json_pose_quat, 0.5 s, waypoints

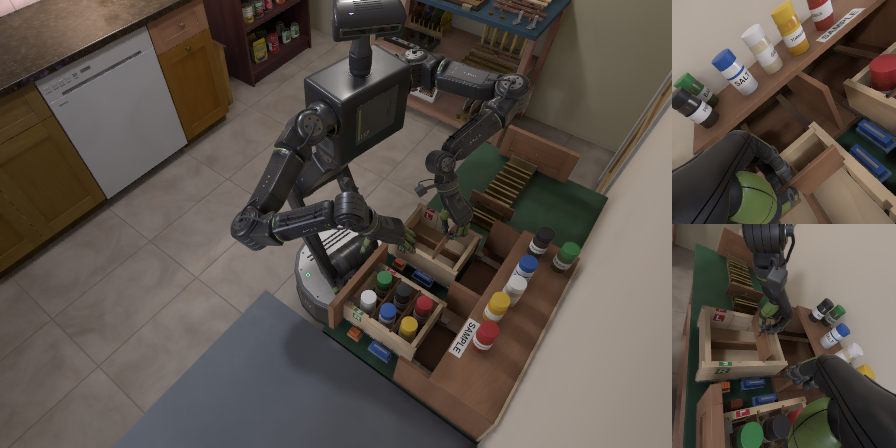R 408 -258 264, 0 1 -100, 48 88 0, 96, tips 15 -12 123, 21 106 124, 4 106 125, -13 107 122, -28 104 102. L 450 -29 156, -4 -9 -100, -100 -5 4, 0, tips 17 -42 123, 21 -58 124, 5 -56 121, -10 -40 66, -21 -39 60. Base. Camera 823 -783 1213, -46 40 -79, 66 75 -1
{"right": {"position": [0.408, -0.258, 0.264], "rotation": [0.002, -0.246, -0.969, -0.002], "gripper": 0.096, "thumb": [0.015, -0.012, 0.123], "index": [0.021, 0.106, 0.124], "middle": [0.004, 0.106, 0.125], "ring": [-0.013, 0.107, 0.122], "little": [-0.028, 0.104, 0.102]}, "left": {"position": [0.450, -0.029, 0.156], "rotation": [0.044, 0.724, -0.688, 0.017], "gripper": 0.000, "thumb": [0.017, -0.042, 0.123], "index": [0.021, -0.058, 0.124], "middle": [0.005, -0.056, 0.121], "ring": [-0.010, -0.040, 0.066], "little": [-0.021, -0.039, 0.060]}, "base": [0.000, 0.000, 0.000]}

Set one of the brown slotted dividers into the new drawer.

{"left": {"position": [0.451, -0.030, 0.132], "thumb": [0.019, -0.060, 0.115], "index": [0.021, -0.050, 0.121], "middle": [0.005, -0.049, 0.117]}}
